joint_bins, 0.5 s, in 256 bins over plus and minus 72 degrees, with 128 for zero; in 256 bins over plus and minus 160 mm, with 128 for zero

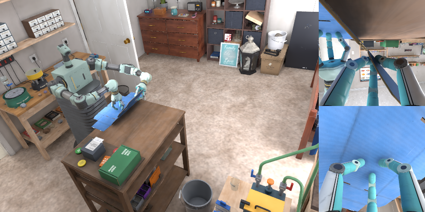R joints 85 11 -83 87 -135 117 37, 507 8 857, 1 1 -100, -100 1 -1, 36, tips 0 -27 147, 22 13 146, -22 13 146. L joints 67 35 -60 64 -67 73 25, 638 102 928, 14 -94 -30, 84 27 -47, 1, tips 0 16 146, 4 1 144, -6 2 145. Torso joints 275. Base. Camera 1804 -1106 2053, -49 63 -60, 84 53 -13

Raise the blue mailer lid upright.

128 130 127 138 121 126 136 87 128 131 128 128 128 128 128 128 128 121 136 134 148 126 121 106 37 128 128 128 128 128 128 128 128 128 128 128 128 128
